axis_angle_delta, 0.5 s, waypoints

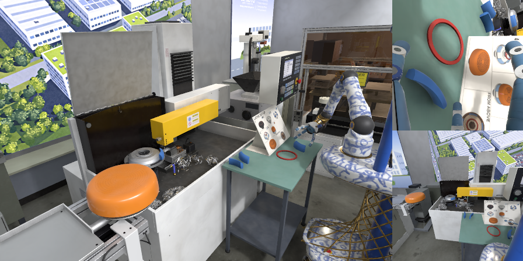R 403 -135 231, 42 73 -53, 88 -20 42, 142, tips 0 -82 147, 70 41 147, -71 41 147. Base. Camera -5 1538 947, 59 -71 -38, -78 -63 -4

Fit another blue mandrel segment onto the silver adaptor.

position: 0.0 0.1 0.0; thumb: 0.0 0.1 0.0; index: 0.0 0.0 0.0; middle: 0.0 0.0 0.0
base: 0.1 -4.9 -0.1
